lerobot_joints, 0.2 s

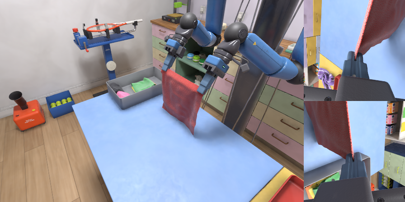R joints -14 -18 141 -5 -87 -84, 413 -151 249, 59 6 -80, 80 9 59, 2. L joints -36 -11 135 -21 -95 -60, 413 72 248, 59 2 -81, -81 -3 -59, 2. Torso joints 777. Base. Camera 850 402 607, -42 -66 -62, -83 56 -3
{"right_j1.pos": -14.1, "right_j2.pos": -17.9, "right_j3.pos": 141.3, "right_j4.pos": -4.9, "right_j5.pos": -87.4, "right_j6.pos": -83.6, "right_grip.pos": 2, "left_j1.pos": -36.2, "left_j2.pos": -10.5, "left_j3.pos": 135.4, "left_j4.pos": -21.4, "left_j5.pos": -94.9, "left_j6.pos": -59.5, "left_grip.pos": 2, "t1.pos": 776.7, "forward.pos": 0.0, "left.pos": 0.0, "turn_left.pos": 0.0}

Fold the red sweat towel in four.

{"right_j1.pos": -12.7, "right_j2.pos": -14.7, "right_j3.pos": 137.5, "right_j4.pos": -4.1, "right_j5.pos": -86.9, "right_j6.pos": -84.8, "right_grip.pos": 0, "left_j1.pos": -33.4, "left_j2.pos": -8.0, "left_j3.pos": 131.8, "left_j4.pos": -19.8, "left_j5.pos": -93.3, "left_j6.pos": -61.2, "left_grip.pos": 0, "t1.pos": 776.7, "forward.pos": 0.0, "left.pos": 0.0, "turn_left.pos": 0.0}
